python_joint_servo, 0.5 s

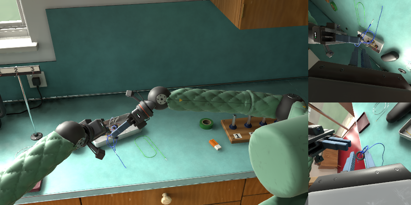R joints 81 20 -80 101 -69 41 7, 689 275 160, -16 87 -47, 81 -16 -56, 28. L joints 95 82 -90 132 79 -38 60, 674 314 191, 65 -52 -55, 17 81 -56, 10. Torso joints 630. Camera -200 372 889, 80 -22 -56, -28 -96 -2
right.servo_j([1.418, 0.343, -1.396, 1.755, -1.206, 0.722, 0.128])
right.gripper.move(0.028)
left.servo_j([1.666, 1.438, -1.571, 2.303, 1.378, -0.669, 1.051])
left.gripper.move(0.010)
torso.move(0.630)

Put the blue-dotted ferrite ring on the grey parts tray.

right.servo_j([1.417, 0.342, -1.395, 1.752, -1.204, 0.723, 0.125])
right.gripper.move(0.000)
left.servo_j([1.639, 1.493, -1.570, 2.408, 1.349, -0.746, 0.893])
left.gripper.move(0.028)
